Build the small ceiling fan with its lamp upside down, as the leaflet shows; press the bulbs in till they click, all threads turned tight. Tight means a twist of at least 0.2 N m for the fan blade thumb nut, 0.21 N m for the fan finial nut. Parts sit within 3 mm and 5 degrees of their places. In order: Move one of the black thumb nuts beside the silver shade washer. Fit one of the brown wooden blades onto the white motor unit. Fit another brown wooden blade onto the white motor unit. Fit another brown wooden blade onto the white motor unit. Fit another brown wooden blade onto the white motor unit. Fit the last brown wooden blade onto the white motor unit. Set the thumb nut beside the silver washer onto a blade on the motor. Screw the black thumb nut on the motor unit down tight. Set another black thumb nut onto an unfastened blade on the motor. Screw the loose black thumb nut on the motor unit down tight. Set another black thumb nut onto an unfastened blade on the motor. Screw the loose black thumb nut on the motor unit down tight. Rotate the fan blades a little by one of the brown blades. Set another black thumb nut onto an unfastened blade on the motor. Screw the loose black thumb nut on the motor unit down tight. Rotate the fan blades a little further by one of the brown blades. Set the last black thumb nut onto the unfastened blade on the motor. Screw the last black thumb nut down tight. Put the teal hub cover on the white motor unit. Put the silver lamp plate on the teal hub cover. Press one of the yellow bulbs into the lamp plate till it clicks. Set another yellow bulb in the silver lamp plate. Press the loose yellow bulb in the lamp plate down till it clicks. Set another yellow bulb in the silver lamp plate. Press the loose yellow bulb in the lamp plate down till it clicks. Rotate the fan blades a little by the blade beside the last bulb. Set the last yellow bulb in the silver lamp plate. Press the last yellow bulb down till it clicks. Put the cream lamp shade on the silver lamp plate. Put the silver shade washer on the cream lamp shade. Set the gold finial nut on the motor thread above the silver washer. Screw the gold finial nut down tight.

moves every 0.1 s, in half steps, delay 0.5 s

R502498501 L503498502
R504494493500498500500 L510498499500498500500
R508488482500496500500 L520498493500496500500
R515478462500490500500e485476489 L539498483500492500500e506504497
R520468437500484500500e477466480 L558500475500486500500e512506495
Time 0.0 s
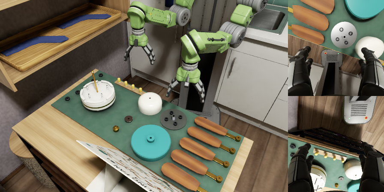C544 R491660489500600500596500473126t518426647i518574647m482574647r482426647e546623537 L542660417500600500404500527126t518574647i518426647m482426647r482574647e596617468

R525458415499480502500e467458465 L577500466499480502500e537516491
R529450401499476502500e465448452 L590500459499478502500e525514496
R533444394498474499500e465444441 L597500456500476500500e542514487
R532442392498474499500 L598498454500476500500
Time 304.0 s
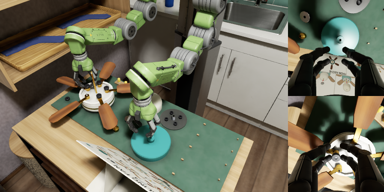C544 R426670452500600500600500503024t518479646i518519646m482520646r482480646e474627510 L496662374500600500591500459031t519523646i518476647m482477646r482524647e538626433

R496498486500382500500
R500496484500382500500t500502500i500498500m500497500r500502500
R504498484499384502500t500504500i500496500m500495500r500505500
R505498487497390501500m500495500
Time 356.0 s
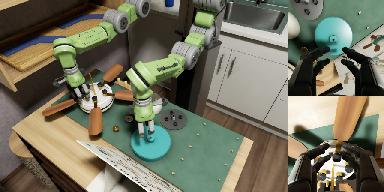C544 R422670428500600500424500564032t519476647i518524646m482524647r482477647e466608492 L496662374500600500521500402030t519523646i518477647m482476647r482523646e540620434

R488500509500586500500t500507498i500490497m500488496r500512496
R486498513500608500500t500515493i500479490m500475489r500524489
R488498514499612502500t500521489i500470484m500466482r500533482
R491496516500612500500t500494502i500506503m500498500r500501500
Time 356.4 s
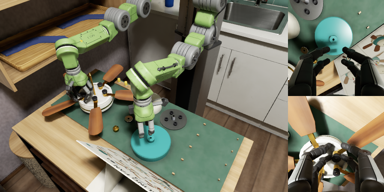C544 R424670427501600500400501508021t519482647i518520646m482520647r482481647e467606491 L496662374500600500521500402030t519523646i518477647m482476647r482523646e540620434

R495496518500610500500m500498501
R496496519500612500500t500491504m500497500
R500498521500612500500m500495499r500502500
R504500521500612500500i500502501m500494499
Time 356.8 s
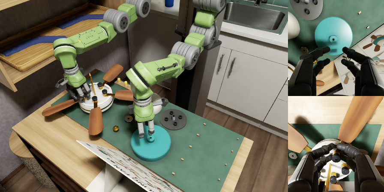C544 R421670428501600500423500564000t519493643i518506641m482518646r482483646e466607492 L496662374500600500521500402030t519523646i518477647m482476647r482523646e540620434

R506500517500604500500t500496500i500504501m500497499r500499500
R506498513503570499500t500492500i500508500m500502498r500493499
R504500505503524499500i500508500m500503498r500492499
R500498496500464500500r500494500
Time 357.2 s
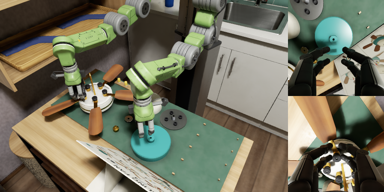C544 R420670431500600500485500599013t519485646i518514646m482520648r482482647e466612494 L496662374500600500521500402030t519523646i518477647m482476647r482523646e540620434

R497498489500414500500m500503499r500498500
R496498486500392500500m500502500
R501498487498388499500m500501501
R505498487498388499500
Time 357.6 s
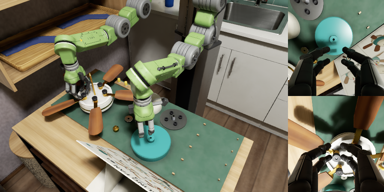C544 R421670434500600500553500585022t519480646i518519647m482520647r482481647e467616496 L496662374500600500521500402030t519523646i518477647m482476647r482523646e540620434

R509498489497388501500
R510496490497390501500
R513498494500390500500t500502500i500498500m500497500r500502500
R515498495500388500500t500505500i500495500m500495500r500504500
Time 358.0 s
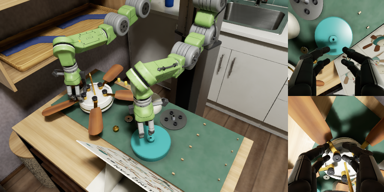C544 R420670431501600501496499600032t519476646i518524646m482524646r482475646e466613494 L496662374500600500522500402030t519523646i518477647m482476647r482523646e540620434

R515498497500394500500m500495500r500504500
R511498501500430500500t500505500i500495500m500495500r500504500
R505498503498476499500t500504500i500495500m500496500r500504500
R497498505498538499500m500499500r500504500
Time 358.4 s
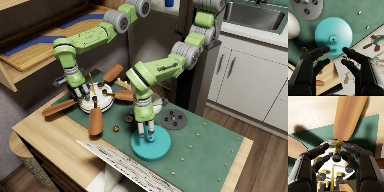C544 R422670428500600500424500564032t519476646i518524646m482524647r482475646e466608492 L496662374500600500521500402030t519523646i518477647m482476647r482523646e540620434

R488498509500586500500t500503499i500495499m500493498r500505499
R487498511500608500500t500510495i500485493m500481492r500516493
R488498514500612500500t500517492i500476488m500471486r500526488
R491498516500612500500t500513494i500481490m500473487r500524489
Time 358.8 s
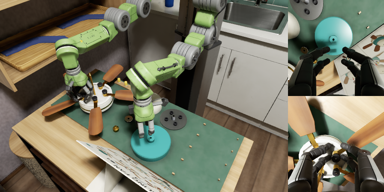C544 R424670427500600501400500508021t519482646i518519646m482519647r482480646e467606491 L496662374500600500521500402030t519523646i518477647m482476647r482523646e540620434

R495496518500612500500t500492504i500511505m500498500r500501501
R498496520500612500500t500491504i500513505
R501498519500612500500i500511505
R505500519502612501500m500495499
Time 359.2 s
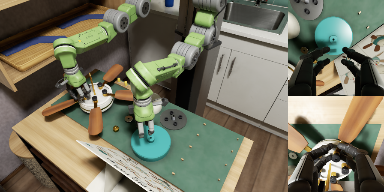C544 R422670428501600500423500564002t519490643i518508643m482518647r482483646e466608492 L496662374500600500521500402030t519523646i518477647m482476647r482523646e540620434

R506498517502604501500t500496501i500505501m500498499r500499500
R506498513500570500500t500492500i500508500m500503499r500494500
R503500506500532500500i500508500m500504498r500493500
R502500504500510500500t500495500m500504499
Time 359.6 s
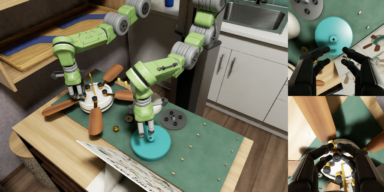C544 R420670432501600500495500600011t519486646i518513645m482519647r482482647e466612494 L496662374500600500521500402030t519523646i518477647m482476647r482523646e540620434

Rr500498500
Rm500501500
hold
hold
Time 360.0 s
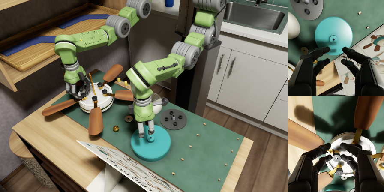C544 R421670434500600500555500584025t519479646i518520646m482521647r482479647e467617496 L496662374500600500521500402030t519523646i518477647m482476647r482523646e540620434

hold
R498498496500454500500
R495498488500408500500
R498498487500390500500
R501498487500388500500
R505496487498388499500
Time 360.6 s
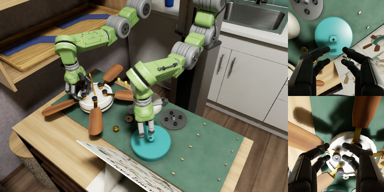C544 R421670434500600500556500583032t519476647i518524647m482524646r482476647e467617496 L496662374500600500521500402030t519523646i518477647m482476647r482523646e540620434

R509496489498390499500
R510498490497390501500
R512498491499388502500t500503500i500497500m500498501r500504500
R516500496500388500500t500505500i500495500m500496501r500506500
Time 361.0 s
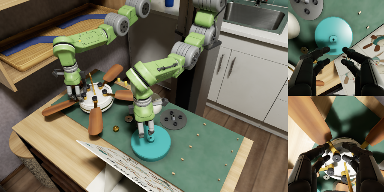C544 R420670432500600501496499600032t519476647i518524647m482524646r482476647e466613494 L496662374500600500521500402030t519523646i518477647m482476647r482523646e540620434

R517498498500396500500t500505500i500495500m500496500
R511498501500430500500t500505500i500495500m500494500r500505500
R502498504498476499500t500503499i500496499m500495498r500505498
R494498506498538499500t500511495i500483493m500482493r500519492
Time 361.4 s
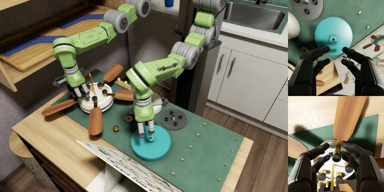C544 R422670428500600500423500564032t519476647i518524647m482524646r482476647e466608492 L496662374500600500521500402030t519523646i518477647m482476647r482523646e540620434

R488498509500586500500t500520490i500470485m500468484r500533483
R487498511500608500500t500525486i500465478m500460476r500541475
R488496514500612500500t500516491i500477485m500462477r500539476
R491496516500610500500t500510495i500486492m500469484r500532483
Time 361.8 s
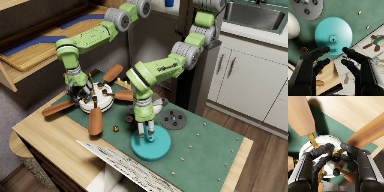C544 R424670427500600500400500508020t519482647i518518647m482520647r482481647e468606491 L496662374500600500521500402030t519523646i518477647m482476647r482523646e540620434

R494496519500610500500t500503499i500496498m500477491r500523490
R498496520500612500500t500496501i500505502m500487495r500513495
R501496519500612500500t500489503i500514505m500497499r500503499
R505498519500612500500
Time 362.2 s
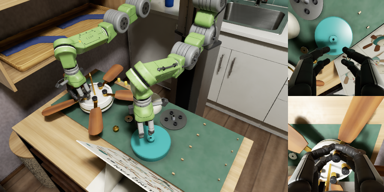C544 R421670428500600500423500564000t519493642i518503640m482518646r482484646e466608492 L496662374500600500521500402030t519523646i518477647m482476647r482523646e540620434

R508498518500606500500t500497501i500505502m500491497r500508497
R506498513503570499500t500499501i500502501m500494498r500504498
R504498505501524498500t500496501i500506501m500500499r500498499
R499498497500464500500t500492502i500510502m500504500r500493500
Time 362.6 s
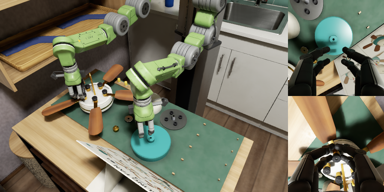C544 R420670432500600500495500600000t519490643i518506641m482519646r482484646e466612494 L496662374500600500521500402030t519523646i518477647m482476647r482523646e540620434

R496498491500414500500t500493501m500504500
R498498487500392500500m500504501r500494501
R502498485500388500500t500499500m500502500r500498500
R505498487498388499500r500499500
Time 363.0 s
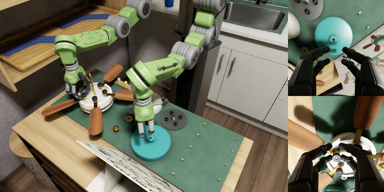C544 R421670434500600500554500584015t519483645i518515645m482520646r482483646e467617496 L496662374500600500521500402030t519523646i518477647m482476647r482523646e540620434

R507496488498388499500
R510496490497390501500
R513498494499390502500t500502500i500497500m500498500r500502500
R515500497500388500500t500504500i500495500m500496500r500504500
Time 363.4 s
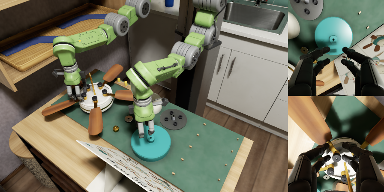C544 R420670432500600501496499600032t519476646i518524647m482524647r482476646e466613494 L496662374500600500521500402030t519523646i518477647m482476647r482523646e540620434

R515498497500394500500t500504500i500495500
R512498500498430499500t500504500i500495500m500496500r500504500
R505498503498476499500t500504500i500496500m500496500r500504500
R494498506500538500500t500504500i500497500m500496500r500504500e492496498
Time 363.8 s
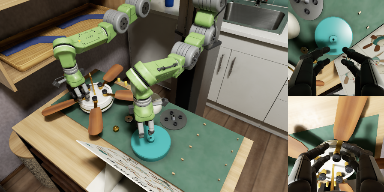C544 R422670428500600500424500564032t519476646i518524647m482524646r482476646e466608492 L496662374500600500521500402030t519523646i518477647m482476647r482523646e540620434

R488500509500586500500t500502499i500495498m500496498r500505498e489500496
R487498511500608500500t500511496i500482493m500482493r500518493
R488498514500612500500t500520490i500470484m500469484r500531484
R488496516500612500500t500524487i500467479m500461477r500538477
